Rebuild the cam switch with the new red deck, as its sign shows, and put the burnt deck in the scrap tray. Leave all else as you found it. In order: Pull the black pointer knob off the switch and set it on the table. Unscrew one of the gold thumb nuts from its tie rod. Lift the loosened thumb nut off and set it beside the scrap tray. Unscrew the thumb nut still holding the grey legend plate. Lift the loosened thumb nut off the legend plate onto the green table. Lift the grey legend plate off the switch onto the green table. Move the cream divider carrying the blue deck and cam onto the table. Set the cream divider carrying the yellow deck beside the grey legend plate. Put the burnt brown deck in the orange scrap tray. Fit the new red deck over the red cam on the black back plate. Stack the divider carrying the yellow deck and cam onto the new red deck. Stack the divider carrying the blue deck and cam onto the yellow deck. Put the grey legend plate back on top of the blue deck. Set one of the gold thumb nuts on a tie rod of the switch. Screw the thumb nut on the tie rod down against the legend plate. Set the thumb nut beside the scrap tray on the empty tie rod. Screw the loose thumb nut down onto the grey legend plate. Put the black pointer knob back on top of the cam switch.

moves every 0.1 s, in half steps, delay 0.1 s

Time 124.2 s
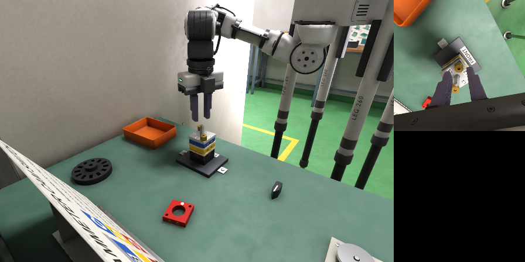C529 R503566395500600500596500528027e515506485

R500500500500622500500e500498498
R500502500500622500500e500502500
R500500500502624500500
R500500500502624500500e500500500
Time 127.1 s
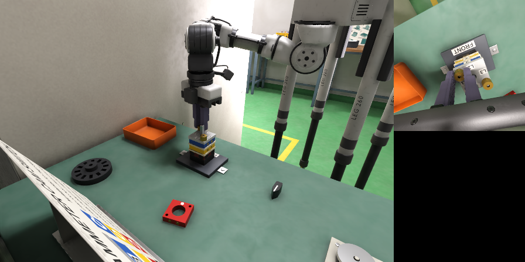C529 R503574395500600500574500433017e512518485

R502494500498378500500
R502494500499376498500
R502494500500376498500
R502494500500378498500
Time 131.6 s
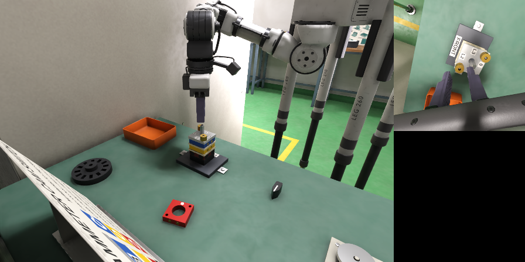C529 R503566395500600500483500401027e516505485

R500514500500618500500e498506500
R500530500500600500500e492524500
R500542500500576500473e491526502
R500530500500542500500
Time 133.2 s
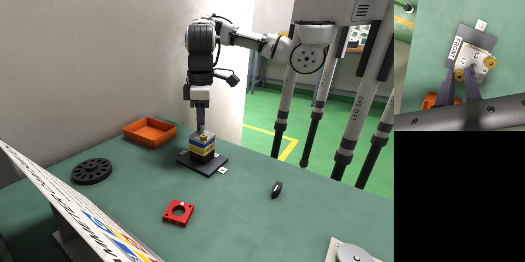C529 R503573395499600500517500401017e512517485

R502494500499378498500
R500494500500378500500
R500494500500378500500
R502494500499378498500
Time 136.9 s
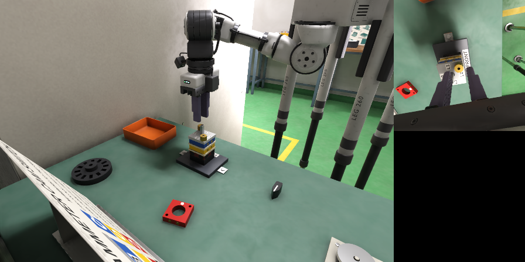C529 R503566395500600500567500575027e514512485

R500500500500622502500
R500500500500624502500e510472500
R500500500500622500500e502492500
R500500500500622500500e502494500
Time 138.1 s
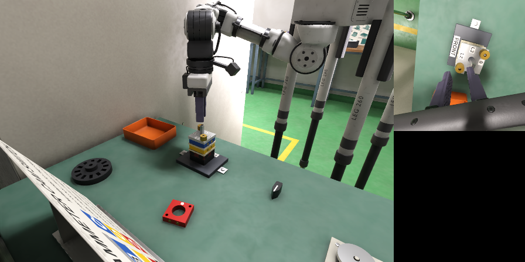C529 R503566395500600500461500408027e516505485

R500522500500610500500e496510499
R500538500500588500500e498504500
R500536500500558500473
R500520500500526500500
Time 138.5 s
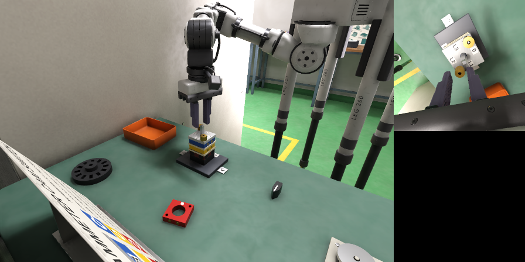C529 R503573395500600500413500451027e515506485

R500504500
hold
R502498500500500500500
hold
R502498500500472500500
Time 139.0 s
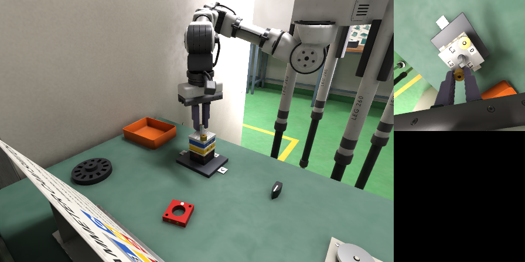C529 R503574395500600500411500453017e515506485

R502496500500424500500
R502496500500390500500
R502494500500378500500
R502494500500376498500e491536504
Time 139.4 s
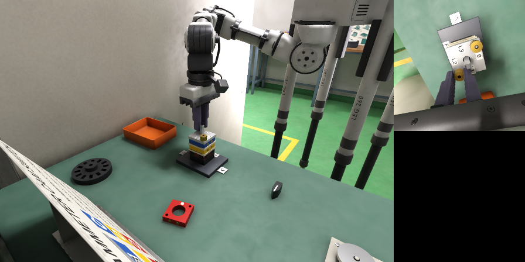C529 R503574395500600500451500413017e514511485

R502492500500376498500
R502492500499376498500
R502492500498376500500
R502492500498376500500
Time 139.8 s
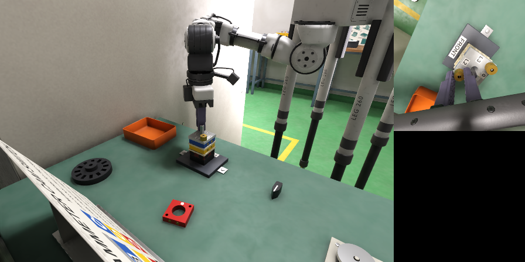C529 R503573395500600500538500407017e512518485

R502492500500376500500
R502492500500378500500e494530499
R502492500499378498500e496528501
R502492500500378498500e495522495
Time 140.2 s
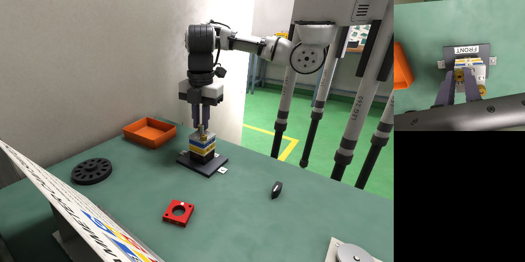C529 R503573395499600500592501461017e511522485

R502492500500378498500
R502492500499378498500
R502492500498378500500
R502494500500378500500
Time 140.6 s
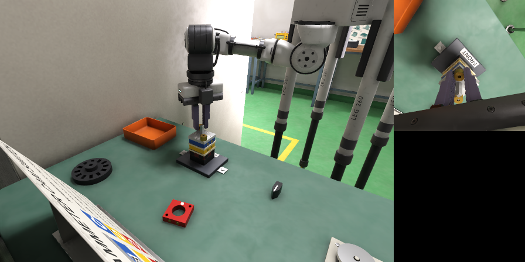C529 R503573395500600500582500558017e511528485

R502494500500376498500e501486502
R502494500500376498500
R502494500500378498500
R502494500500378498500
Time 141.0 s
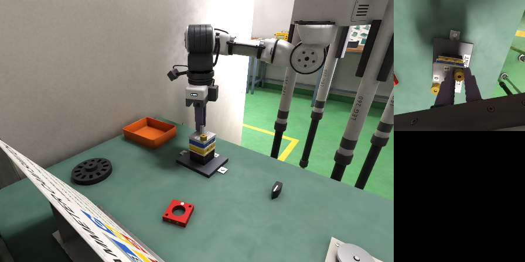C529 R503573395500600500505500600017e511527485

R502494500500378500500
R502494500498378500500e503480503
R502494500500378498500
R502496500500404498500
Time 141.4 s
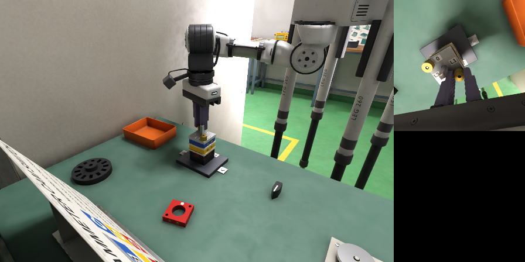C529 R503573395500600500425500567017e511526485

R500502500500452498500
hold
hold
hold
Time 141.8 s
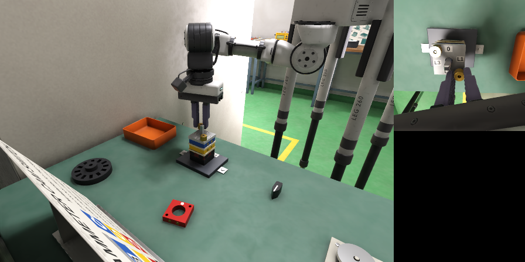C529 R503573395500600500408500539017e511527484

R500490500500500500500
R500478500
R500462500
R500454502500504500500
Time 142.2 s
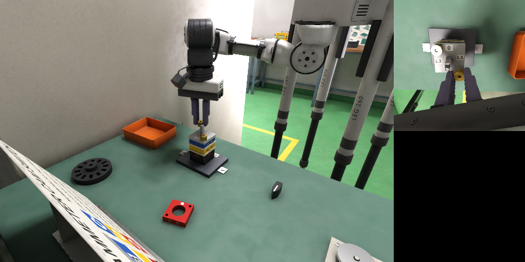C529 R503568395500600500408500539017e511525484

R499458506500530500500
R497468512500560500500
R491482527500586500500
R488494542500602500500
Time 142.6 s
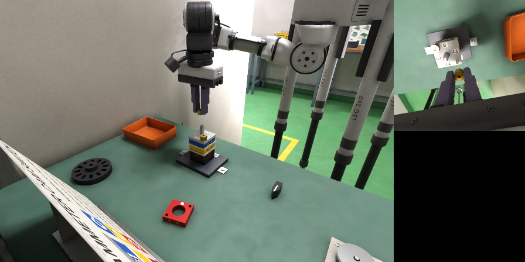C529 R502561398500600500430500572017e513519487

R486504550500610500500
R486510550502612500500e530472546
R485518546502614500500
R488524542500614500500
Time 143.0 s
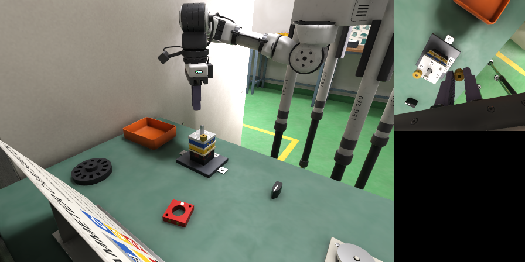C529 R499563408500600500505500600017e518514496

R488534540500612500500
R489542538502612500500
R490554533502614500500
R491564527500614502500
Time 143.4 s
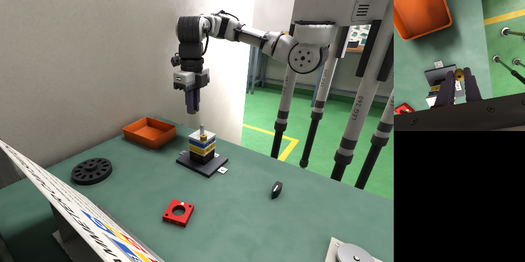C529 R497572416500600501577499563017e523513503

R494578523500612502500
R496586517500606500500
R498580510500586500500
R499564504500562500500
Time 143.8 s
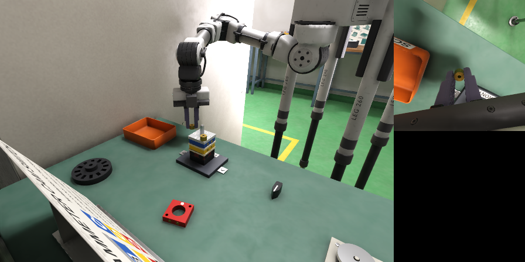C529 R495590420500600500600500494017e524516505

R500544500500532500500
R500528500
R500518500500502500500
R500510500
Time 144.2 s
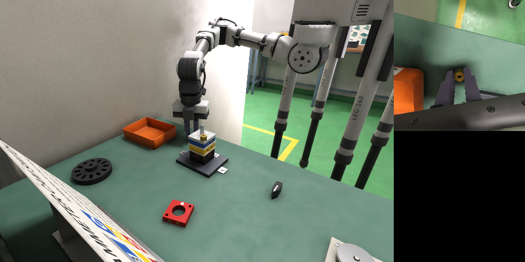C529 R495597420500600500598500479017e523519504

hold
hold
R500502500500500500515
hold
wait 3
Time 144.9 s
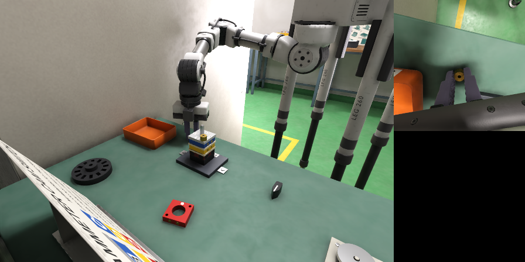C529 R495597420500600500598500479030e522519504

hold
R500498498
R500492500
R500484500
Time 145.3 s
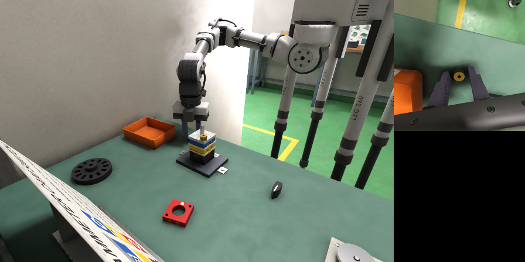C529 R495597420500600500598500479032e522519504

R500474500
R500466500500504500495
R500456500500520500500
R501446496502544500500
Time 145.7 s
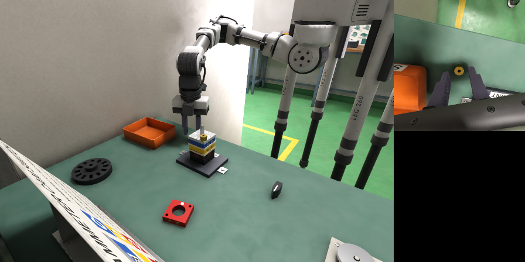C529 R495591420500600500597499476030e523517505

R503430488502574500500
R504416476500596500500e506448483
R507418465500608500500e496468476
R511428455502610500500e483488469
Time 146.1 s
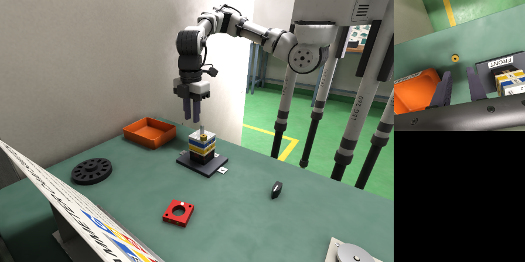C529 R496576416500600500568500427027e525507503

R514442444502612500500e475494459
R514454435500612500500e469498449
R516464426500612500500e470490439
R518474420500612500500e468492428
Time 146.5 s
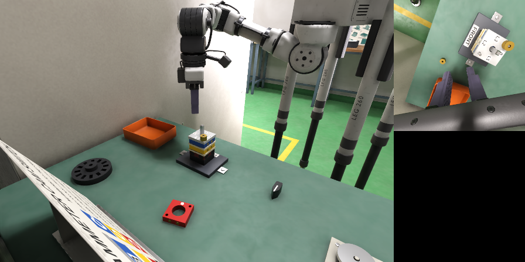C529 R500563402500600500483500401027e519504491

R521484415502612500500e465502424
R521492413502608500500e468504420
R517508430500588500500e479498433
R511526453500566500500
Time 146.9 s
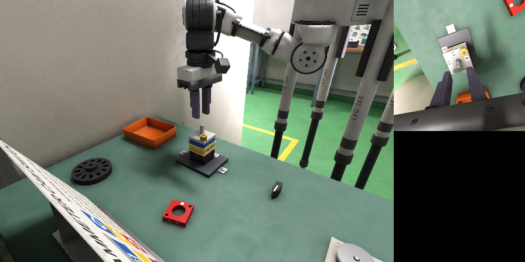C529 R504561385500600501420501439027e513504475

R506538477500536502500
R502542492
R500542498498502500500
R500536500
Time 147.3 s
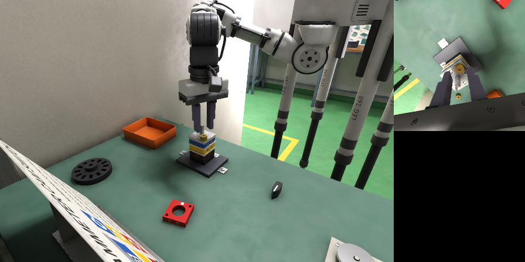C529 R505570381500600500412500453027e511506472

R500528502
R500518502
R500510500
hold
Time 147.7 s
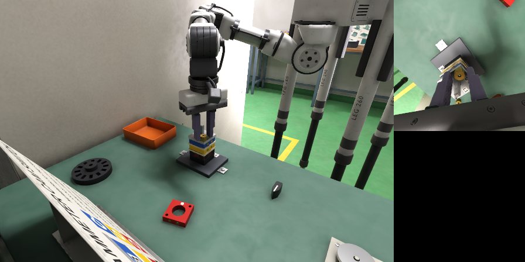C529 R505574382500600500411500454027e511507472

hold
hold
R500500500500500500473
hold
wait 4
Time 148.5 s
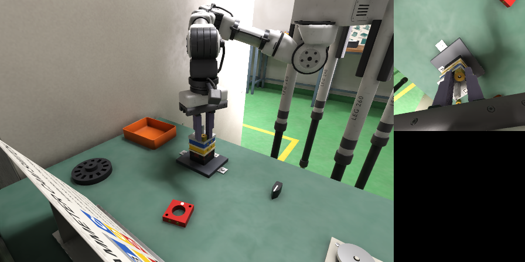C529 R505574381500600500411500453017e511508472

hold
hold
R500498500500472500500
R500498500500424500500
R500498500500390500500
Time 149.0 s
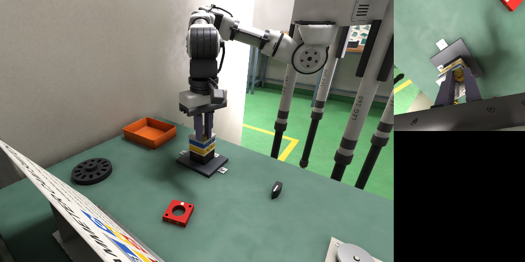C529 R505574381500600500426500433017e510509472

R500496500500380500500e491532502
R500496500500378500500
R500494500500378498500
R500494500500378498500
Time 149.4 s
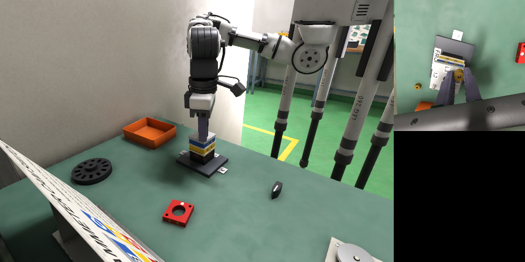C529 R505574382500600500505500400017e509515472

R500494500500378500500
R500494500498378500500
R500494500498378500500e496526501
R500494500498376500500
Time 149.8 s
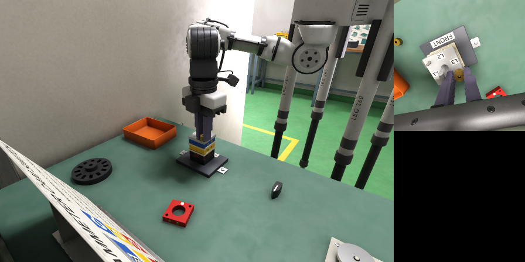C529 R505574382500600500581500442017e508521472

R500494500500376500500
R500494500500378500500
R500494500499378498500
R500494500499378498500
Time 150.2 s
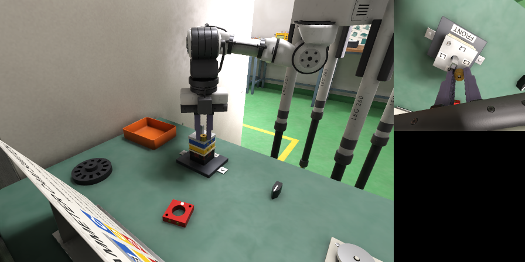C529 R505574382500600500596500528017e507524472

R500494500499378498500e497522495
R500494500500378500500
R500494500500378500500
R500494500500378498500
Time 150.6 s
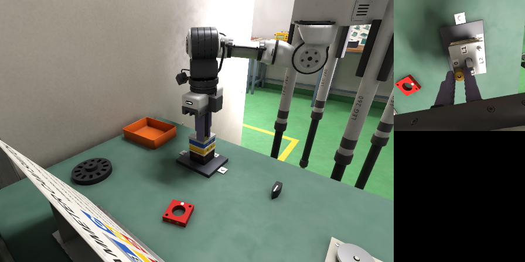C529 R505574382500600500548500588017e507528472

R500494500500378498500e500498500
R500494500499376498500e502482500
R500494500498376500500
R500494500500378500500
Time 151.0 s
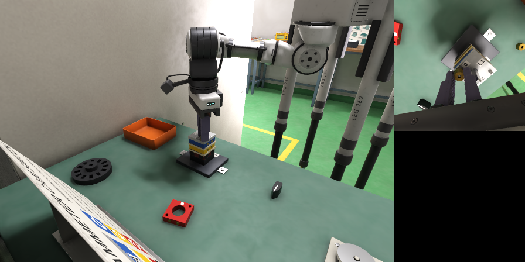C529 R505574382500600500451500587017e507527472

R500494500500378500500
R500496500500404500500
R500496500500452500500
hold
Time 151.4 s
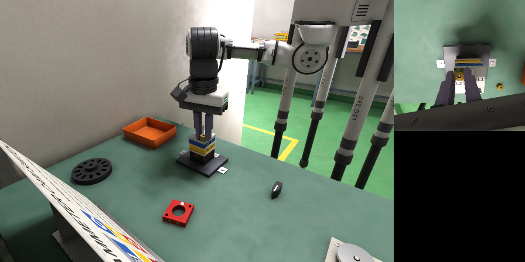C529 R505574381500600501408500539017e507529471

hold
R500496500500500500511
hold
hold
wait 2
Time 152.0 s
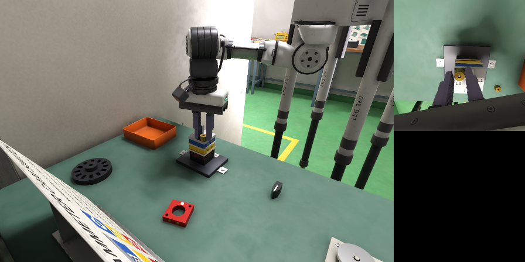C529 R505573381500600500408500539028e506529471

hold
R500496502500504500500
R500476502500522500500
R500458500500546500500
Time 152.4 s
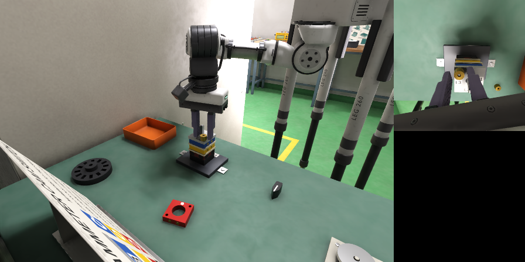C529 R505571382500600500411500545028e507528471

R502464500500580500500
R500480500500608500500
R500494500500620500500
R500498500500622500500
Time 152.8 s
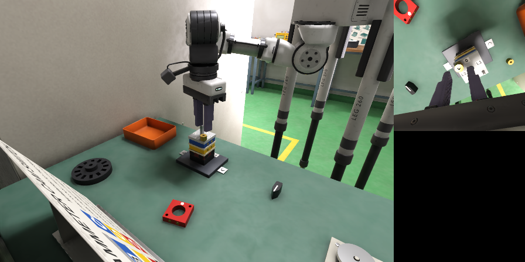C529 R505566382500600500462500592028e507521471

R500500500500622500500
R500500500502622500500
R500500500502622500500
R500500500500622502500
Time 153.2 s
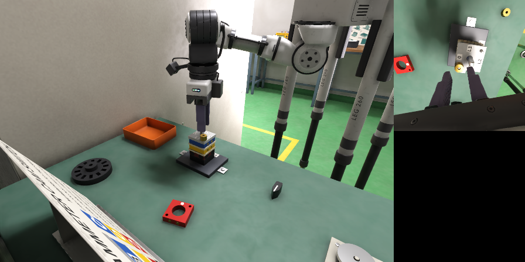C529 R505566382500600500538499592028e508517472

R500500500500622502500
R500498500500622500500
R500500500500622500500
R500500500500622500500
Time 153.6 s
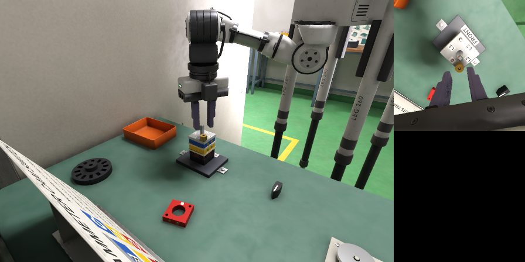C529 R505566382500600500599500517028e510509472

R500500500502622500500
R500500500502622500500e507478498
R500500500500622502500e500500500
R500500500500622502500
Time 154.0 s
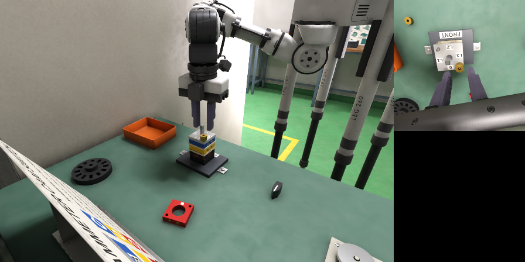C529 R505566382500600500575500433028e512505472

R500500500500622500500e498506501
R500498500502624500500e498504500
R500500500502624500500e496510499
R500502500502622500500e500502500
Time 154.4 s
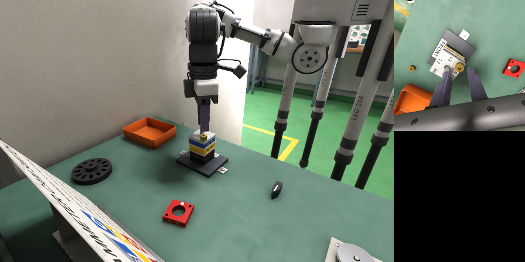C529 R505566382500600500494500400028e511506472

R500508500500622500500e502494500
R500516500500618502500e498508501
R500532500500600502500e494518501
R500544500500576500473e495516497
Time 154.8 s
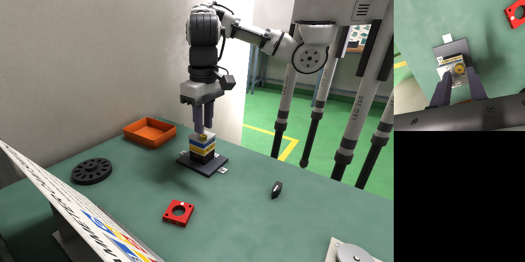C529 R505569382500600500427500432028e511506472

R500532500500542500500
R502512500500514500500
hold
hold
